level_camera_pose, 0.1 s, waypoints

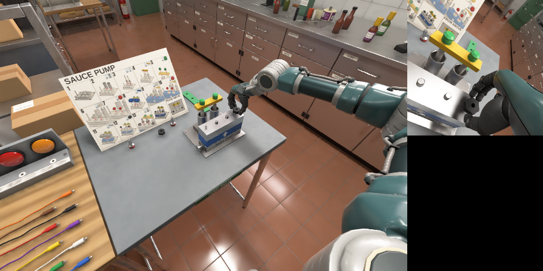R 131 484 561, -1 100 -1, -51 0 86, 30, tips 15 26 124, 23 71 125, 6 71 125, -10 40 66, -22 39 60. Base. Head -23 49. Camera 1471, 0 75 66, 100 0 0
R533621390499600499449500586030t500500500i500500500m500500500r500500500l500500500 B500500500 E500500

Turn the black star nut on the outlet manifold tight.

R532621390499600500479500598005t502522493i499489498m500489497r500500497l501500497 E499495
